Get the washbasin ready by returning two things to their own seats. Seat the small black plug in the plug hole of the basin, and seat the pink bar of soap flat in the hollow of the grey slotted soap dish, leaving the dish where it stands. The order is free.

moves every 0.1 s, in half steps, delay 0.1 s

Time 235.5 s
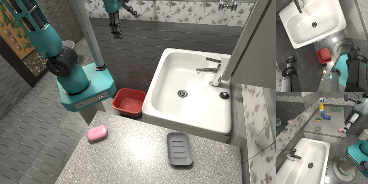C549 R480571399534594503440524423106t500436622i519562623m500562623r481562623

hold
Ri500502499r500502499
Ri500509496r500509496
Ri500512494r500512494
Ri500519488r500519488
Ri500515490r500515490
Ri500511492r500511492
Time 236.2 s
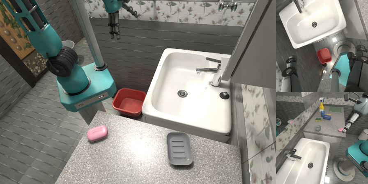C549 R480571399534594503440524423106t500436622i519578615m500562623r481578615

Ri500506495r500506495
hold
Ri500501499r500501499
R490510482501496499500t500504500m500496500
R473526457502488496500t500507500m500493500
R457538434502480493500t500510500m500491500
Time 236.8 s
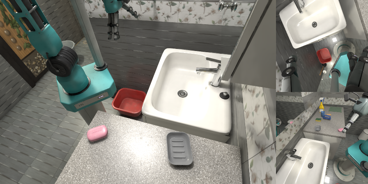C549 R479572398534594503441524423106t500437622i519585609m500561623r481585609

R451544423501476492500t500511499m500490499
R448548418501472489500t500506500m500499500
R445548417499472487500t500509502i500500499m500483502r500500499
R444550416500472484500t500496500i500502498m500498500r500502498
R446550415498470483500t500499499i500502498m500498499r500502498
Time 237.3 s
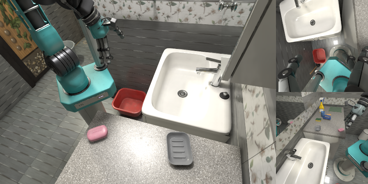C549 R467583379540591513462529412085t500449623i519584610m500549624r481584610

R446550415495470483500t500501498
R446550415494470481500t500504500m500498500
R444550416491472478500t500518501i500501499m500474499r500501499
R445550417490474477500t500502500i500502498m500501500r500502498
R444550419487474477500
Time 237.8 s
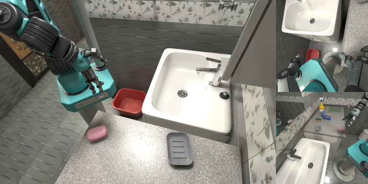C549 R453596357551583522492530405072t500453623i519583611m500540624r481583611

R445552417487474477500i500502498r500502498
R445554417484478476500
R448554420484480476500
R449554422483482478500i500502498r500502498
R452556422483484481500
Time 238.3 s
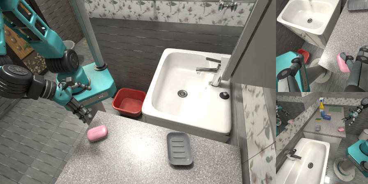C549 R440610336563573526519518403080t500452622i519582612m500546624r481582612

R458560425484486482500i500502498r500502498
R463562431485488484500
R478560448488494489500
R495554467493498495500
R505540485
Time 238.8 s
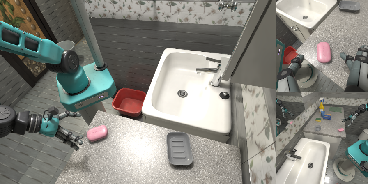C549 R430625317571566525532501405080t500452622i519580614m500547624r481580614

hold
hold
R500500500
Ri500506495r500506495
R511514506t500504500m500497500
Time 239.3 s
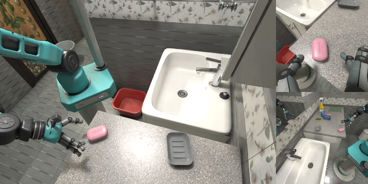C549 R431630315572565524532500405080t500452622i519580614m500547624r481580614

R527536516m500496500
R538552522501498501500
R537556521m500497500
R530550516t500505500i500498501m500491500r500498501
R522540513t500501500i500500499m500499500r500500499
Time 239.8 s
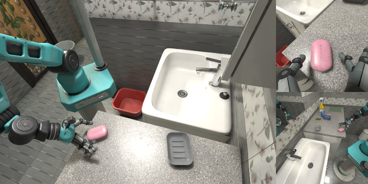C549 R438641319571566525533501406072t500455622i519586609m500542623r481586609

R514524506t500501500i500501499m500497500r500501499
Rt500499500m500503500
R500502500
Rm500501500
Rt500503500m500496500
Rt500505500
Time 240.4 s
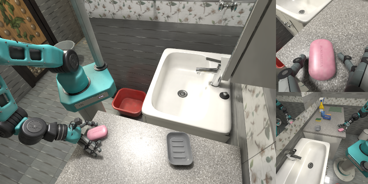C549 R440645321571566525533501406069t500456622i519586608m500541624r481586608

Rm500496500
Rm500496500
Rm500496500
Rt500502500m500496500
Rm500495500
Rt500502500m500495500
Rt500502500m500495500
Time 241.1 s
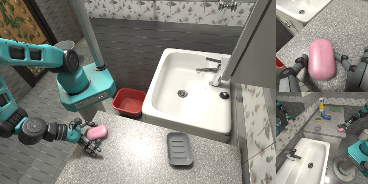C549 R440645321571566525533501406057t500461622i519586608m500533624r481586608

Rt500502500m500495500
Rt500500499m500497499
Rt500504499i500497502m500492498r500497502
Rt500508499i500495504m500487497r500495504
Rt500509499i500495504r500495504
Rt500511499i500495504m500486497r500495504
Rt500511499i500495504m500486497r500495504
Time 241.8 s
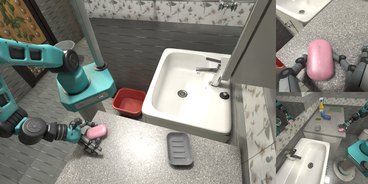C549 R440645321571566525533501406051t500462621i519582612m500528623r481582612

Ri500494504r500494504
Ri500494504r500494504
Ri500494504r500494504
R501486499i500494503m500485497r500494503
R501468499i500494503r500494503
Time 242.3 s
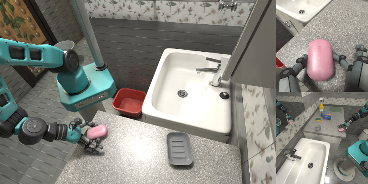C549 R440645321571566525533501405050t500463621i519573618m500528623r481575617

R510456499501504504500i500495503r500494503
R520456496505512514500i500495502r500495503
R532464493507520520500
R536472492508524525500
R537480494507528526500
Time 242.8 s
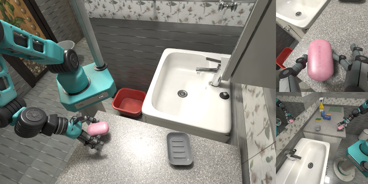C549 R445635319566572520522507403050t500463621i519565622m500528623r481567622

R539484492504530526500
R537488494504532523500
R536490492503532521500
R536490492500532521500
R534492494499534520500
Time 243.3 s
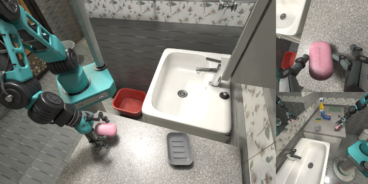C549 R455632317552585507492513401040t500467621i519565622m500522622r481566622

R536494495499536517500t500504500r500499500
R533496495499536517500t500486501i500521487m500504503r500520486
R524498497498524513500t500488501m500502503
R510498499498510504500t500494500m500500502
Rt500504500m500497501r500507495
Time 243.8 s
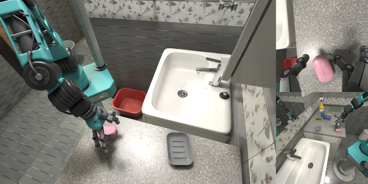C549 R462631316540591493465508407039t500463622i519582612m500517623r481582612

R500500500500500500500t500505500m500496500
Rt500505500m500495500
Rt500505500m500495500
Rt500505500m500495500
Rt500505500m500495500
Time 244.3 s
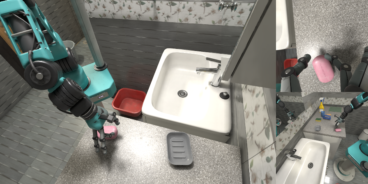C549 R462631316540591493464508407028t500468622i519586609m500511623r481586608

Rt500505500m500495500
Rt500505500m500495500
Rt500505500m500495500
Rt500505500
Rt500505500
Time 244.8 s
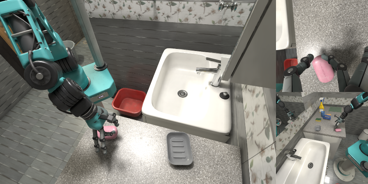C549 R462631316540591493464508407015t500475622i519586609m500504623r481586609

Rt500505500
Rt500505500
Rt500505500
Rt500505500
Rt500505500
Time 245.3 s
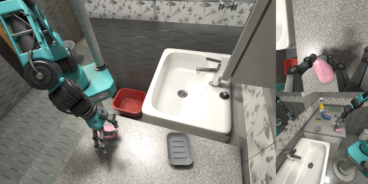C549 R462631316540591493464508407007t500481622i519586609m500503623r481586609

Rt500505500
R499500501500504500500m500509500
R497498505500510503500t500499500m500512500
R495498510501520507500t500494500m500514500
R492498512501528510500t500491500m500514500
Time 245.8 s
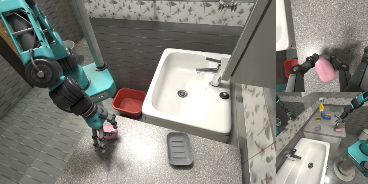C549 R461631317538592491459508409010t500485622i519586609m500511623r481586609

R491498514498532510500t500489500m500513500
R492498515498534510500t500488500m500513500
R492498515497536508500t500487500m500512500
R494498514495536507500t500487500m500512500
R492498515495536507500t500487500m500512500
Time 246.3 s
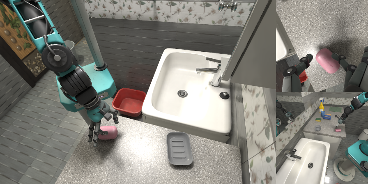C549 R459630320526594479433502426044t500470622i519586609m500529623r481586609

R492498512494536505500t500487500m500512500
R492498512493536504500t500487500m500512500
R494500514491536502500t500487500m500512500
R494500514489536502500t500487499m500512499
R494498514487536501500t500487499m500511499
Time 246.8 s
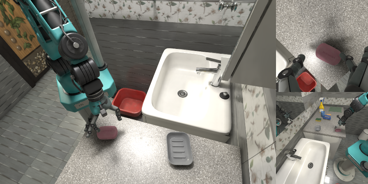C549 R457630323515593468414496449076t500454623i519586609m500546624r481586609

R494498514487536498500t500487499m500511499
R492500512487534498500t500490500m500510500
R492500512486534496500t500493500
R492500515485534495500
R492500515485532495500
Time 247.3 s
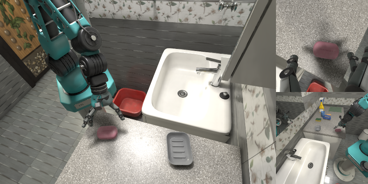C549 R454629326503588452402494482106t500437622i519586609m500563623r481586609

R492500515485528495500
R494500514486524494500
R491500514489518494500
R491498511493512495500
R494498508496506498500
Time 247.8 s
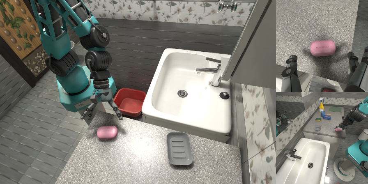C549 R452629330496581442400499504106t500436622i519586609m500563623r481586609

hold
hold
hold
R499528487500502500500t500502500m500497500
R499552474t500505500m500495500
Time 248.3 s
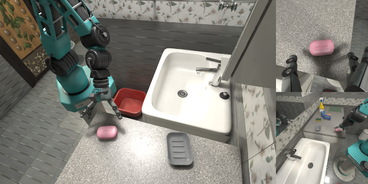C549 R451629330496581441400499506106t500436622i519586609m500562623r481586609

R496562469
R496556471t500503501m500495502
R499548474t500500499m500499500
R498534480t500501500m500498500
R498516489t500504501i500498502m500492501r500498502
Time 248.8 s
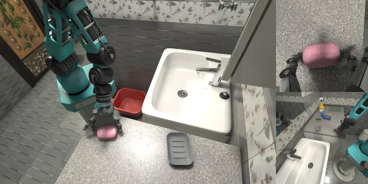C549 R451643323495581441400499507100t500441622i519586609m500556624r481586609

Rt500500499i500501500m500501499r500500499
R500500500t500500499
Rt500500499m500501499
Rt500504500m500496500r500502498
Rt500506500m500495500
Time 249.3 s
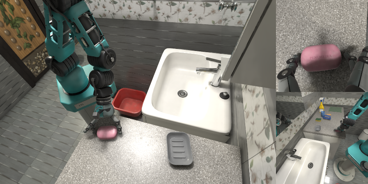C549 R451645322495581441400499507097t500442622i519585610m500554623r481583611

Rm500495500
Rt500504500m500496500
Rm500495500
Rt500503500m500495500
Rt500499500m500499500
Rt500503501i500500499m500494501r500502498
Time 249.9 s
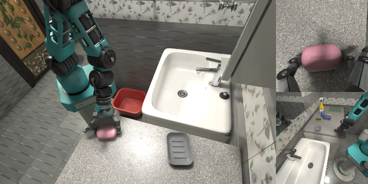C549 R451645322495581441400499507085t500448622i519585610m500548623r481584611

Rt500507501i500498502m500488501r500499501
Rt500510502i500495504m500485501r500496503
Ri500495504r500495504
Rt500511501i500495504m500485500r500495504
Ri500495504r500494504
Rr500496503
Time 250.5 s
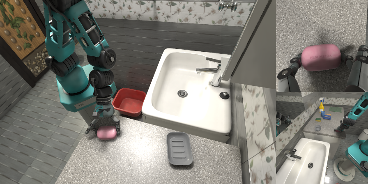C549 R451645322495581441400499507081t500450622i519578615m500545624r481578615

R500498500
R501480499r500498501
R506462498501498501500m500485500r500499500
R517454495505490503500
R529458493511480504500r500497502
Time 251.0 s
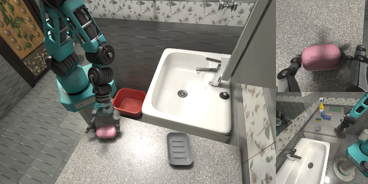C549 R452640322495581442400498506080t500450622i519575617m500545624r481573618

R539464490512470505500r500495503
R543472488512466505500
R545482490513464502500r500498501
R542486490513462502500
R540488488510462502500
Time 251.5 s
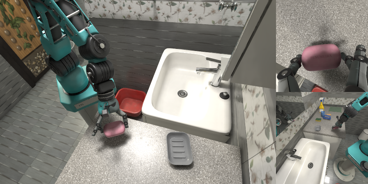C549 R462632319507587452403496477080t500450622i519575617m500545624r481569620

R540492488508462501500r500499500
R539494490508462501500
R539494490507462499500
R539496490506462498500r500497501
R539498490504460496500
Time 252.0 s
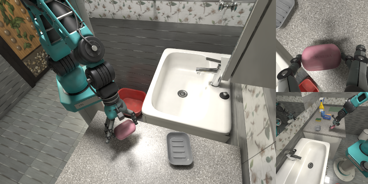C549 R473630317521591464417498445080t500450622i519575617m500545624r481568621

R539498490503460495500
R539498490503462495500
R539498490500462494500
R539498490499462493500
R539498490498462491500
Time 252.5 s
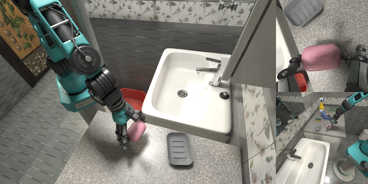C549 R483630315535590475439502421080t500450622i519575617m500545624r481566622

R539500490498462491500
R542500490496464490500
R545502490495464488500
R546502489494466487500
R543500488494468487500
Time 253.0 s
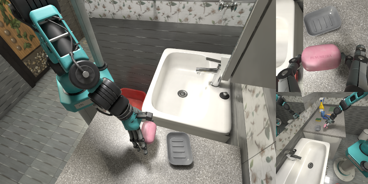C549 R496630312550586488472503404081t500450622i519575617m500545624r481566622

R539500490495472488500
R533500492495478491500
R520500496
R507500499
hold
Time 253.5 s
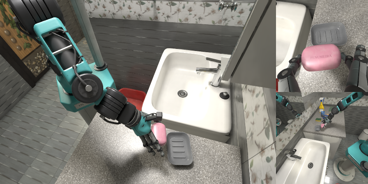C549 R504630310558582495491500400081t500450622i519575617m500545624r481566622

hold
R526502487t500509501m500487500
R551506476t500508501m500488500
R566512469t500507501m500489500
R566514469m500490500
R556526472
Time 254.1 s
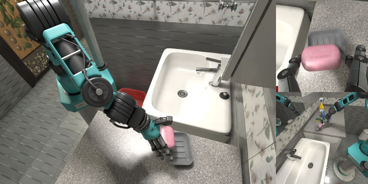C549 R511631307558582495491500400081t500450622i519575617m500545624r481566622

R541536480r500501500
R522540489t500506500m500491500
R512538495t500506501
R504528499
R500522500t500507501i500501499r500501499
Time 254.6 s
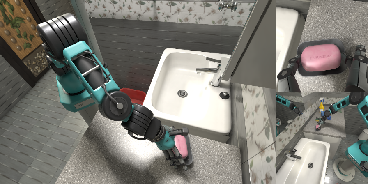C549 R522640301558582495490500400081t500449622i519575617m500546623r481567621

R500512500
R500504500500502500500t500506501r500501499
Ri500498501
hold
Rt500505501m500493501
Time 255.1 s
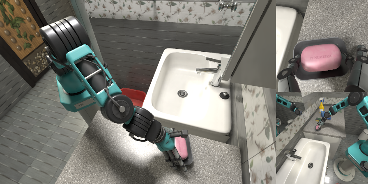C549 R523643301558581494490500401082t500449622i519576617m500546623r481568621

Rt500502500i500501500m500498500
Rt500500499i500502499m500501500
R500500500t500499500
Ri500501499m500501500
Rt500499501i500501499
Rt500497501i500500499m500503500
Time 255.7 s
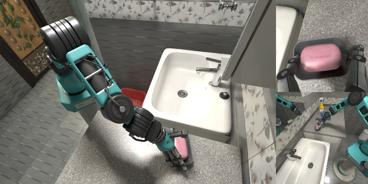C549 R523643301558582494490500401086t500447622i519574618m500547623r481568620

hold
Ri500500499m500503500
R500498500i500500499m500504500
R499482499
R501460499t500497499i500503498
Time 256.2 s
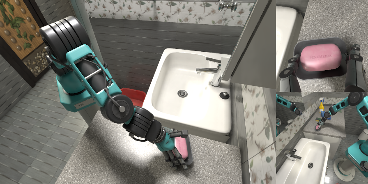C549 R522642301558582494490500401087t500446623i519569621m500548623r481568620

R512438511499500499500i500513492m500503499r500503499
R524432530t500498499i500518487m500499500r500518488
R542446556497500497500t500502499m500494500
R556470576499502496500t500506499m500491500
R565490589500504494500t500509500m500489500
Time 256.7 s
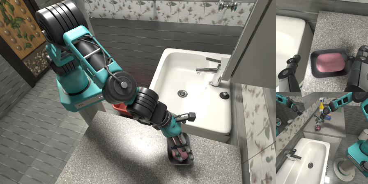C549 R527629307559581493490499401090t500444622i519581613m500549623r481581613

R567500590499504493500t500508500m500489500
R567510593499504493500t500508500i500503497m500488500
R567514590499504493500t500508500m500488500
R567520590499506493500t500509500m500495500
R567520590499506493500t500509500m500495500
